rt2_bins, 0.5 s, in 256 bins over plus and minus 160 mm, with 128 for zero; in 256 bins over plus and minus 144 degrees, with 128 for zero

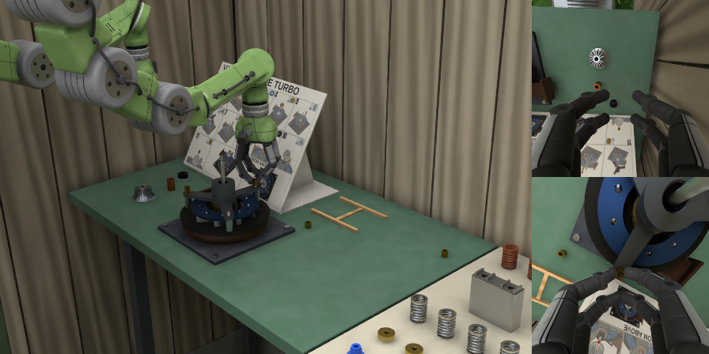R 576 -42 102, 0 0 -100, -54 84 0, 6, tips 18 -11 145, 18 11 146, -18 5 143, -18 -5 143. L 480 297 185, 0 0 -100, -2 100 0, 29, tips 19 23 147, 18 -22 147, -18 -23 146, -18 23 147. Base. Camera -370 -1286 773, 56 72 -40, 78 -62 -3

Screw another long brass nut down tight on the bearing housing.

0 127 114 128 128 128 73 255 128 128 128 128 128 128 128 128 128 128 128 128 128 128 128 128 128 128 197 128 128 128 128 128 128 128 128 128 128 128 128 128 128 128
